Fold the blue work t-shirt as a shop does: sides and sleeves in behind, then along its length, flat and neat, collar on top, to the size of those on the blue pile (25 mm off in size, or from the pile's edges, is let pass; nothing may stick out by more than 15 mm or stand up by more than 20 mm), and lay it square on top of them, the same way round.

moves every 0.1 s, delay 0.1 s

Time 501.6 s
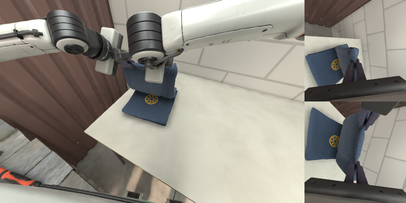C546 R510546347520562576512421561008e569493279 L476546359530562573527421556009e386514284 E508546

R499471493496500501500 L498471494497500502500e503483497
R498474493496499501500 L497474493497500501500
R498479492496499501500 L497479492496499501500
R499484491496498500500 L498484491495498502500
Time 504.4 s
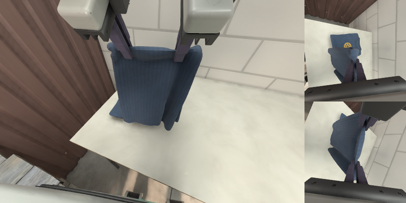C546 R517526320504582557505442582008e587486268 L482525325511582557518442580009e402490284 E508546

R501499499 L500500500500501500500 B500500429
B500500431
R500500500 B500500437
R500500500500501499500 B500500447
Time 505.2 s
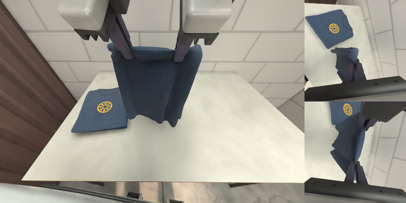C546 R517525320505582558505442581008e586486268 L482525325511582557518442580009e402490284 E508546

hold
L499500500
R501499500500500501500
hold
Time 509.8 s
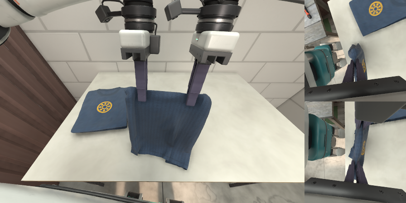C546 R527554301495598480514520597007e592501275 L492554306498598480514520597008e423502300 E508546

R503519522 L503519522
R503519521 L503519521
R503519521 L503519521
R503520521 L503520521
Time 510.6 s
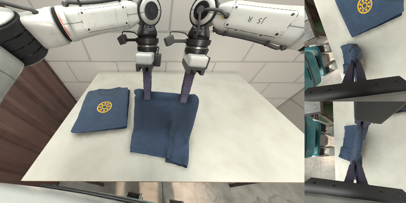C546 R530570319495598479514521597007e587510281 L495570324498598479514521597008e429511304 E508546

R503521520501500500500 L503521520
R502520520502500500500 L503521520501499499500
R503521520 L503521520501500499500
R503521519501500500500 L502521520502500499500
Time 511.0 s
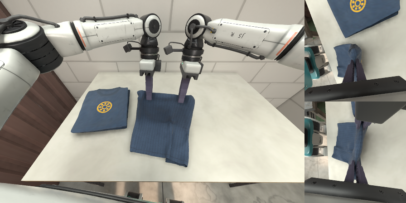C546 R531580329495598481513519597007e582517285 L496580334499598480513519597008e435517306 E508546

R503522519502500501500 L502521519
R502521519 L502522519502500500500
R503522519502501500500 L503522519502500500500
R503522519503501499500 L502522519503500499500
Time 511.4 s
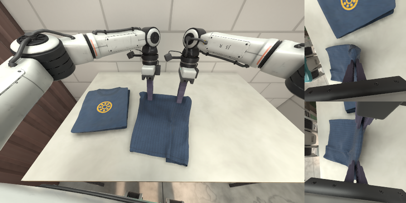C546 R532589337494598483513518598007e579521287 L497589342500598482514517598008e438522307 E508546

R503522518503500500500 L502522518503500499500
R502522518503500500500 L502522518503500499500e510510500
R502523518503500500500 L503523518503500499500e512510500
R503523518504500500500 L503523518503500499500e512512499
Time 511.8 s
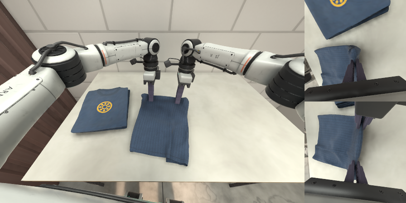C546 R533600346495599487514513598008e573528289 L498600351501599487514513598008e444528307 E508546

R503523518505500500500 L502523518504500499500
R503523518506500500500 L502523518506499499500
R502524517507500500500 L502524517508499498500
R502522517509500500500 L502522516508500498500
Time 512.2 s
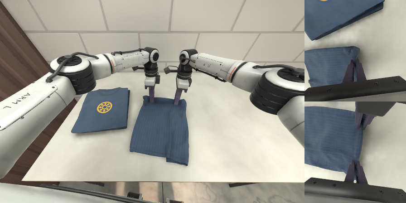C546 R534611353495600495514506599007e570534290 L499611358503600494514506599008e447535307 E508546

R502517513509500499500 L502516513508500498500
R502511509508501499500 L502511509508500499500
R501505504505500499500 L500505505506500499500
R500501501502500500500
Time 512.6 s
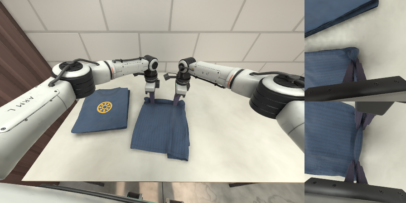C546 R535617358496600506514495599007e573536289 L500617363505600504514495599008e445537307 E508546

hold
L500501500
L500501500
hold
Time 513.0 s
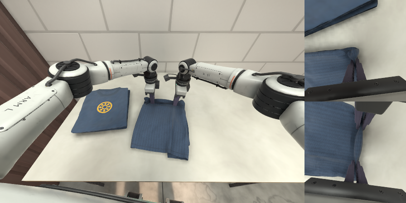C546 R535617359495600507514493599007e574536289 L500617363506600506514493599008e444536307 E508546

hold
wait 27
R501501502500500500510 L500501503500500500510
R501501505500500500523 L501501504500500500522
R501499506 L501500505499500499500
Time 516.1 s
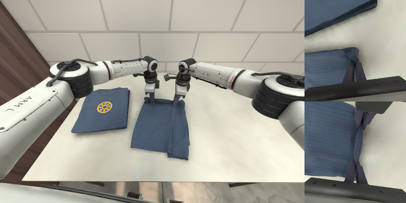C546 R535617359495600507514494599007e573536289 L500617364506600506514493599008e445537307 E508546

R501497506499500500535 L501498506499500499534
R500495505498500501500 L501496505498500499500
R499493502498500502510 L502493502497500499511
R500491501498500501500 L502491501498500500500
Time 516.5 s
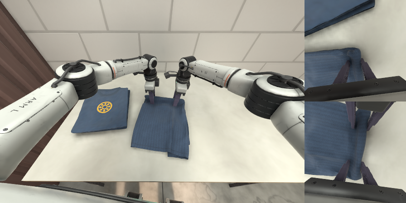C546 R536615361494600505514496599050e569536290 L501615366508600502514497599050e449537307 E508546

R499491501498500500508 L501491501498500500508
R499492501498500500500 L500491500
R500492500499500500514 L500492500499500500515
R500491500499500500500 L500491500499500501500
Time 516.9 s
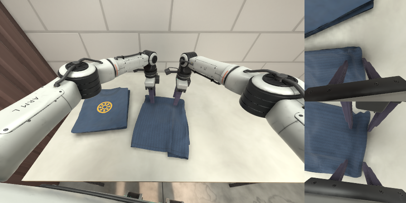C546 R535611361494600502514499599072e566535290 L501611366508600500514499599073e451536306 E508546

R501492500499500500510 L500492500499500501509
R500494500 L500494501
R500495500 L500496500
L500497500
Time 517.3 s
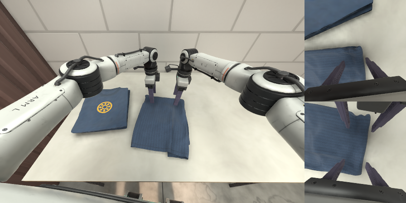C546 R535609361494600501514500599082e565534290 L501609366507600499514500599082e452535306 E508546

hold
hold
hold
R502502503500500500504 L501502502500500500505
R503504505500500500511 L501504504500500500512
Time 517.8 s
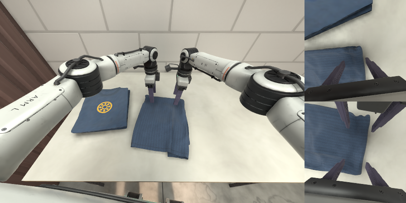C546 R536608362494600501514500599082e564534290 L501608366507600499514500599082e453535306 E508546

R502507505 L501507505
R502509504500500501500 L501509504
R501511502 L501510503
R500512501 L500511501
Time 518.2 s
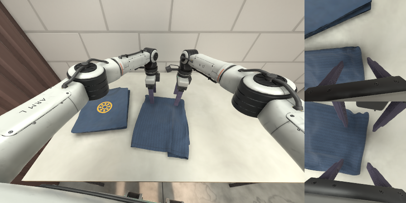C546 R537612363493600501514500599093e560537290 L501612368507600499514500599094e458537305 E508546

R500513501 L500513500
R500513500 L500513500
R500511500 L500511500
R501508501 L500509500
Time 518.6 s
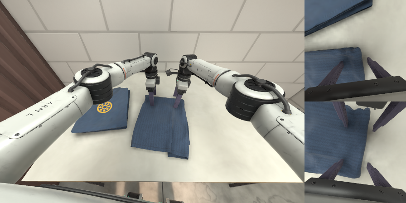C546 R537617363493600501514500599093e558540290 L501617368507600499514500599094e459540304 E508546

R500505500
hold
hold
hold
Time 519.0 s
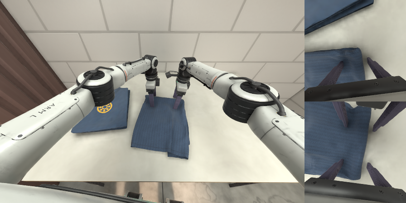C546 R537619363493600501514500599093e557541290 L501619368507600499514500599094e460541304 E508546

hold
L500501501
R500501500 L500503500
R500502500 L501504500
L500503500
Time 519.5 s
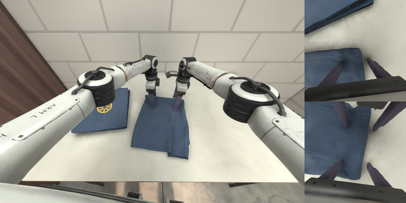C546 R537619363493600501514500599093e557541290 L501619368507600499514500599094e461542304 E508546

hold
R500502501 L500503501
hold
R499502500
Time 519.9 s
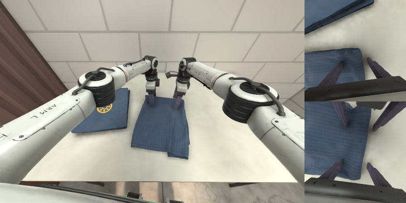C546 R537619364493600501514500599093e556541290 L501620368507600499514500599094e462542303 E508546

hold
L501503500
R500502501
L500503501
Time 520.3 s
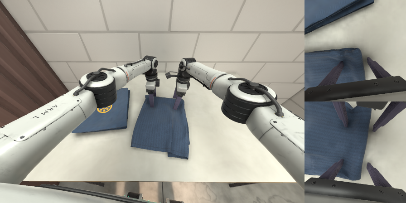C546 R537620364493600501514500599093e556541290 L501620368507600499514500599094e462542304 E508546

hold
L501504501
hold
R500502501
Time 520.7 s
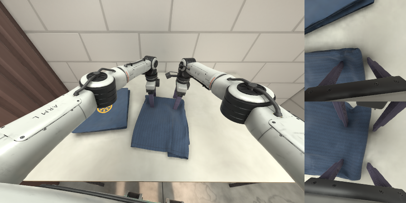C546 R537620364493600501514500599093e556542290 L501620368507600499514500599094e463542303 E508546

hold
hold
hold
R499502501500500500493 L500504500500500499492
R499502499 L500504499
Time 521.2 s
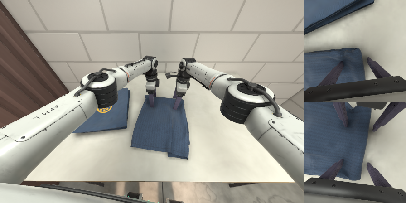C546 R537620364493600501514500599093e555542290 L501620368507600498514501599094e462542303 E508546

R499502497500500500484 L500503497501500500483
R500502496 L500503496
R500502497501500500489 L500504496501500500480
R500502496 L499504497
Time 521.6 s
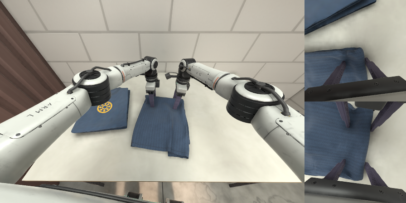C546 R536620362493600501514500599068e562541290 L501620366507600499514500599068e456541305 E508546

R500502496501500500490 L499503496501500499490
R500502495502500500500 L500503495501500499500
R500502496503500499490 L499503496503499499490
R500502495504500499490 L499502495505499500490
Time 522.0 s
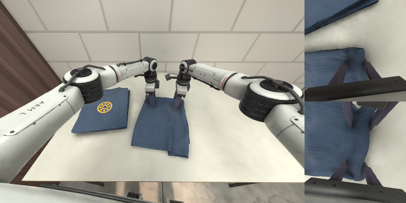C546 R536620360493600503514498599048e569539290 L501619364507600501513498599049e448540307 E508546

R500502496506501499494 L499503496506500499494
R500502495506501500500 L499503495506500499500
R499502496506500500493 L499503495506499499492
R499503496507500499500 L499504495507499499500
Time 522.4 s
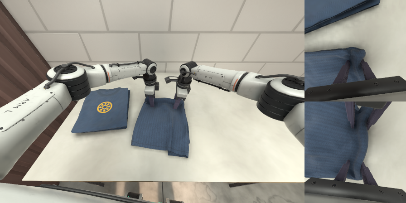C546 R536619358495599512514489598035e579536288 L500619362508599510513489599035e439538308 E508546

R500503496506501499500 L499504497506500499500
R500504496503500500500 L500505497503500499500
hold
R500505499500500500500
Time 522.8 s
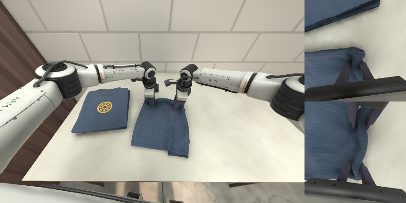C546 R536619357495598518514482597035e583534287 L500619362510598516512482598035e434537307 E508546

R500505499500500500503 L499505499500500500503
R500505499500500500503
R500505499499500500503
R500505499499500500503
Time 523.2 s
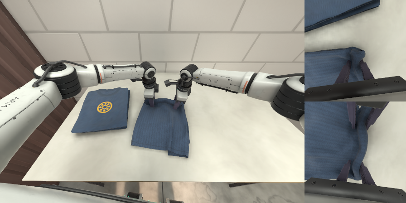C546 R536619357495598519515482597037e583534287 L500618362510598517512482598037e434537307 E508546

hold
R500505499500500500497
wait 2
R500505499500500500509
hold
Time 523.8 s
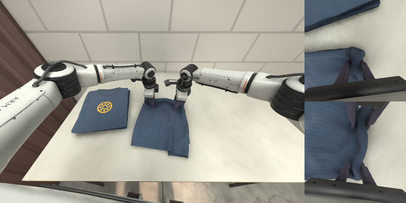C546 R536619357495598518515482597035e583534287 L500618362510598517512482598037e434537307 E508546

hold
hold
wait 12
R500505498501500500490 L500506498501500500490
R500504496504501500490 L499505496503499500490
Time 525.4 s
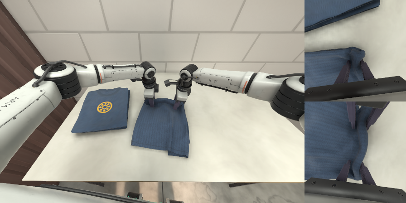C546 R536619357496598519515482597036e583534287 L500618362510598517512482598037e434537307 E508546

R500504495506501499490 L499505494505499500490
R500505495506500499500 L499506495507500499500
R500506495506500499490 L499505497507500499490
R500506496507501499490 L499506496506499499500
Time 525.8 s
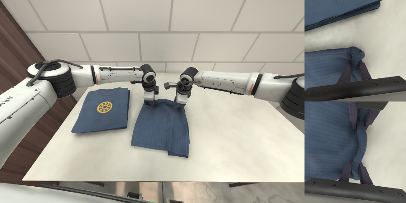C546 R535619356497596528515473595026e588532285 L500618360511596525511473596019e429536307 E508546

R500506497506501499490 L499506497506499499493
R500506497 L499506496
R501506497501500500500 L499507497501500500500
hold
